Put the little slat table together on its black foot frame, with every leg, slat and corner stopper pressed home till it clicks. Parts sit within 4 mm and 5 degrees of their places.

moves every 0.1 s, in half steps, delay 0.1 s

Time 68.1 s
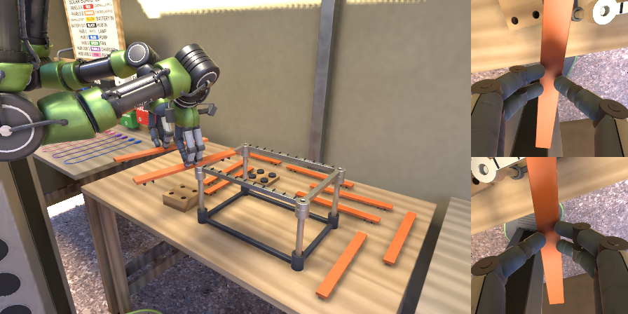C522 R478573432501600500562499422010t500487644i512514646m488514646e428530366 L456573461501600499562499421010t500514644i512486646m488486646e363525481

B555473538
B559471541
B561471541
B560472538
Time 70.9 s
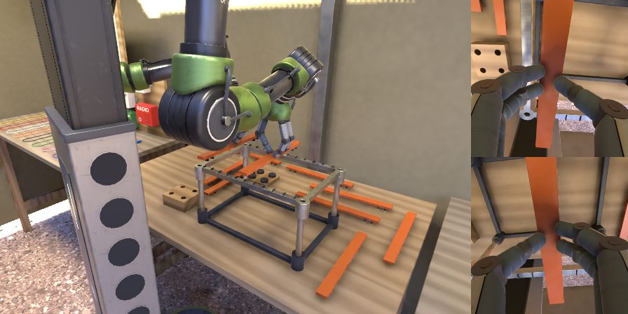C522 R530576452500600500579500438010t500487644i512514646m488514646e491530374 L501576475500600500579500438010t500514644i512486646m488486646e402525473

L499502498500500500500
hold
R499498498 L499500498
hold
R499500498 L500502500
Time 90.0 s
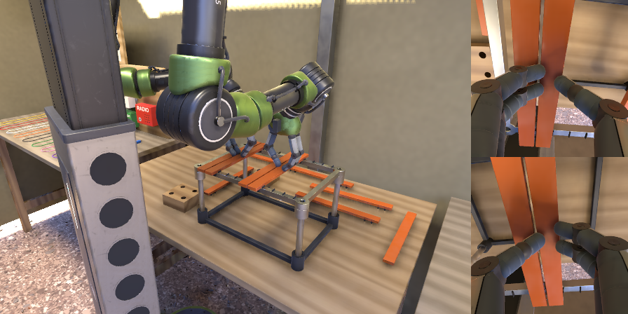C522 R536584448500600500579500439010t500486644i512513646m488513646e489531376 L506583471499600500579501439011t500514644i512486646m488486646e407528476

R525452520500516500500t500502499i500498499m500498499 L488456528
R560458544500536500500t500501500i500499500m500499500 L475466565t500502501
R592470567500554500500t500494503i500506502m500506502 L466480601
R619486586500570500500 L459500630
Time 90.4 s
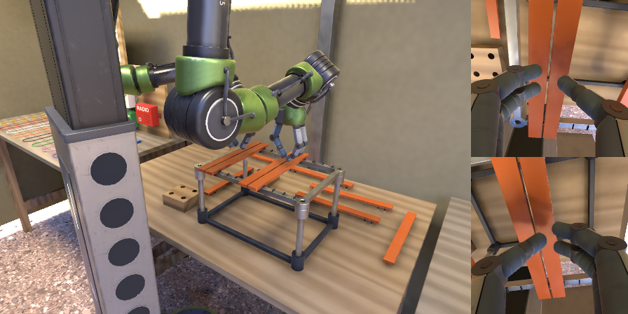C522 R543577454500600500569500428009t500486644i512513646m488513646e494531381 L504578478500600500579500439018t500518645i512483646m488483646e406527471

R634500596498580501500t500495501 L458516644498502501500
R641520597498588501500t500498500 L461538649
R640542590500594500500 L464558650
R629578571501598497500 L471584641
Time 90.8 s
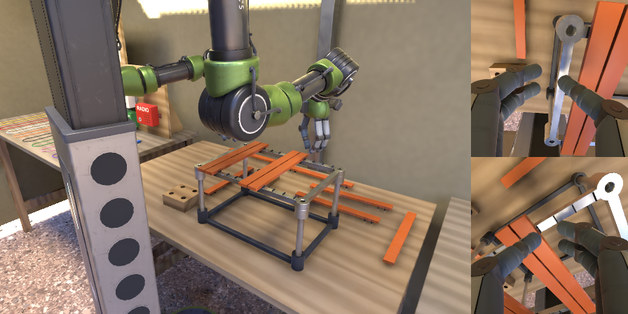C522 R564579468498600499530499405018t500482646i512517647m488517647e507532394 L498582501500600498579499438018t500518646i512483646m488483646e414528462

R612612551501600497500 L474606628501500502500
R589640527500598496500 L485626603
R571654508501594495500 L496638578503500501500
R554654494501586495500 L506640554
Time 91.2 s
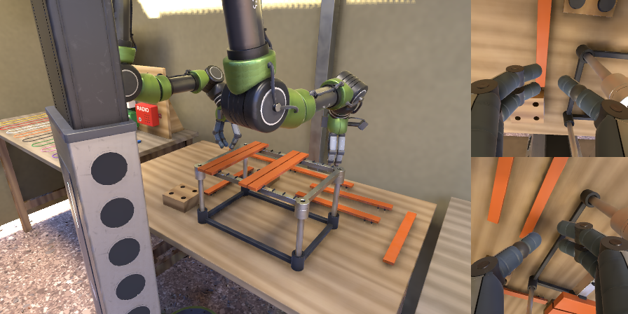C522 R580598475498600499478498402018t500482646i512517647m488517647e515531401 L496600519500600498579499438018t500518646i512483646m488483646e426531466

R543646487501578495500 L511634535504500500500
R530620485502562496500 L511610524
R522590485502546496500 L509582516
R510556490502528496500 L505548509
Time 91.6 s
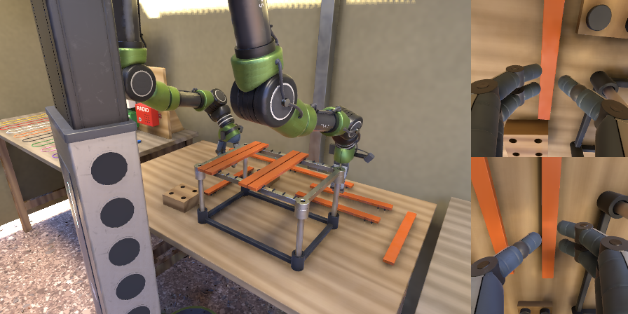C522 R587618474498600500444499417018t500482646i512517647m488517647e519529405 L497619524500600499579500438018t500518646i512483646m488483646e433532473

L501524502
hold
hold
L499500498
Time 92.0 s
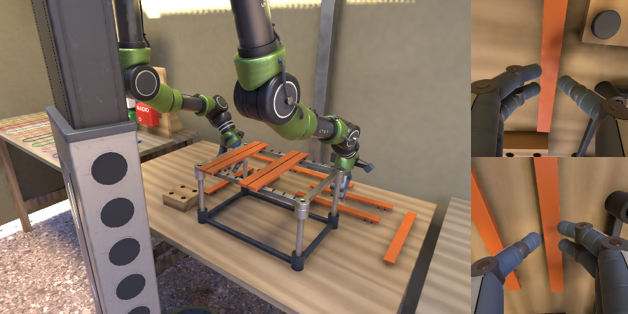C522 R587622473500600501439500421018t500482646i512517647m488517647e520529405 L498622525500600500579500438018t500518646i512483646m488483646e433532474

hold
R499500498
hold
R501504497498500501500 L499504498
R500510496497502502500 L496510498503498501500
